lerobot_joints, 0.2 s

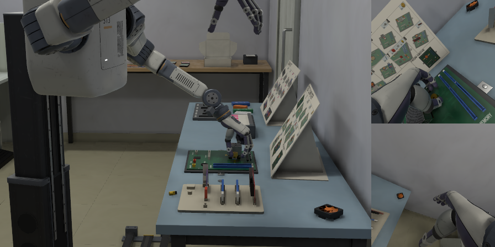R joints 112 18 -78 112 -100 102 -89, 451 16 1336, 0 0 -100, 100 0 0, 96, tips 15 -12 123, 21 106 124, 4 106 125, -13 107 122, -28 104 102. L joints -41 64 11 86 84 -22 -20, 353 580 848, -1 0 -100, -100 -2 1, 27, tips 21 -24 125, 24 -66 125, 6 -66 125, -10 -40 66, -21 -39 60. Torso joints 844. Base. Camera 749 -1410 1431, -28 93 -23, 96 29 0
{"right_j1.pos": 112.4, "right_j2.pos": 18.1, "right_j3.pos": -78.0, "right_j4.pos": 111.8, "right_j5.pos": -100.4, "right_j6.pos": 101.8, "right_j7.pos": -88.9, "right_grip.pos": 100, "right_thumb_x.pos": 14.9, "right_thumb_y.pos": -12.0, "right_thumb_z.pos": 123.1, "right_index_x.pos": 21.1, "right_index_y.pos": 105.6, "right_index_z.pos": 124.2, "right_middle_x.pos": 3.9, "right_middle_y.pos": 106.3, "right_middle_z.pos": 125.3, "right_ring_x.pos": -12.6, "right_ring_y.pos": 106.7, "right_ring_z.pos": 121.6, "right_little_x.pos": -28.1, "right_little_y.pos": 104.4, "right_little_z.pos": 102.2, "left_j1.pos": -40.5, "left_j2.pos": 63.9, "left_j3.pos": 10.6, "left_j4.pos": 86.1, "left_j5.pos": 83.8, "left_j6.pos": -21.9, "left_j7.pos": -20.2, "left_grip.pos": 28, "left_thumb_x.pos": 20.9, "left_thumb_y.pos": -24.4, "left_thumb_z.pos": 124.8, "left_index_x.pos": 24.0, "left_index_y.pos": -66.3, "left_index_z.pos": 125.2, "left_middle_x.pos": 6.3, "left_middle_y.pos": -66.2, "left_middle_z.pos": 125.1, "left_ring_x.pos": -10.0, "left_ring_y.pos": -40.2, "left_ring_z.pos": 66.0, "left_little_x.pos": -21.1, "left_little_y.pos": -38.7, "left_little_z.pos": 59.9, "t1.pos": 844.1, "forward.pos": 0.0, "left.pos": 0.0, "turn_left.pos": 0.0}

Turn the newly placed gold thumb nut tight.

{"right_j1.pos": 112.4, "right_j2.pos": 17.9, "right_j3.pos": -78.1, "right_j4.pos": 111.6, "right_j5.pos": -100.4, "right_j6.pos": 101.8, "right_j7.pos": -88.9, "right_grip.pos": 100, "right_thumb_x.pos": 14.9, "right_thumb_y.pos": -12.0, "right_thumb_z.pos": 123.1, "right_index_x.pos": 21.1, "right_index_y.pos": 105.6, "right_index_z.pos": 124.3, "right_middle_x.pos": 3.9, "right_middle_y.pos": 106.3, "right_middle_z.pos": 125.3, "right_ring_x.pos": -12.6, "right_ring_y.pos": 106.7, "right_ring_z.pos": 121.6, "right_little_x.pos": -28.1, "right_little_y.pos": 104.3, "right_little_z.pos": 102.2, "left_j1.pos": -41.2, "left_j2.pos": 62.4, "left_j3.pos": 13.7, "left_j4.pos": 82.5, "left_j5.pos": 92.0, "left_j6.pos": -23.9, "left_j7.pos": -31.1, "left_grip.pos": 25, "left_thumb_x.pos": 15.2, "left_thumb_y.pos": -27.4, "left_thumb_z.pos": 124.2, "left_index_x.pos": 23.9, "left_index_y.pos": -66.0, "left_index_z.pos": 124.9, "left_middle_x.pos": 6.3, "left_middle_y.pos": -66.3, "left_middle_z.pos": 125.1, "left_ring_x.pos": -10.1, "left_ring_y.pos": -40.2, "left_ring_z.pos": 65.9, "left_little_x.pos": -20.7, "left_little_y.pos": -38.6, "left_little_z.pos": 60.0, "t1.pos": 844.0, "forward.pos": 0.0, "left.pos": 0.2, "turn_left.pos": 0.0}
